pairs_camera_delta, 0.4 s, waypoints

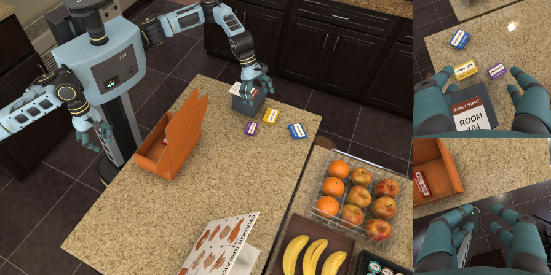R -359 15 1025, 19 72 67, -69 58 -43, 30, tips 19 -23 131, 19 23 131, -19 22 131, -19 -23 131. L 206 -165 1212, 34 85 40, -79 49 -37, 95, tips 19 56 131, 19 -56 131, -19 -55 131, -19 56 131. Base. Camera 1883, -1 -60 -80

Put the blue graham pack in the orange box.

R: position x=+0 y=+0 z=+0 rotation rx=+0.1 ry=+0.0 rz=+0.0 grip=+1 index index_x=+0 index_y=+0 index_z=+0 middle middle_x=+0 middle_y=+1 middle_z=+0 ring ring_x=+0 ring_y=+0 ring_z=-1 | L: position x=+158 y=+85 z=-13 rotation rx=-12.3 ry=+10.9 rz=-0.5 grip=+1 thumb thumb_x=+0 thumb_y=+0 thumb_z=+0 index index_x=+0 index_y=+0 index_z=+0 middle middle_x=+0 middle_y=+0 middle_z=+0 ring ring_x=+0 ring_y=+1 ring_z=+0 | base forward=+0 left=+0 turn_left=+0.0
